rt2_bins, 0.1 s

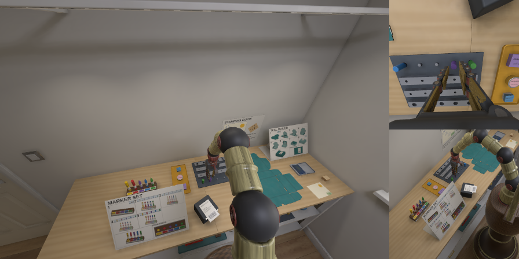R 623 -187 79, 1 0 -100, 12 99 0, 28. Base. Camera 62 158 1018, 75 -28 -60, -35 -94 0

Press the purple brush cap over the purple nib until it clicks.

0 128 128 123 128 128 128 200 128 128 128
